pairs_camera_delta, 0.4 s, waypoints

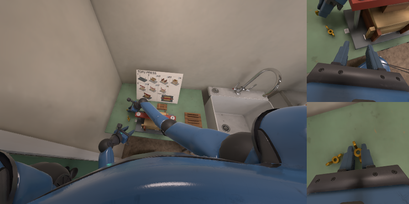R -222 72 952, -64 30 70, 17 -84 52, 20. L -176 209 765, 37 -14 92, 85 45 -28, 44. Base. Camera 894, 0 -53 -85

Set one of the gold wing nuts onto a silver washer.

R: position x=+0 y=-25 z=-40 grip=-20 | L: position x=+0 y=-24 z=-40 | base forward=+0 left=+0 turn_left=+0.0
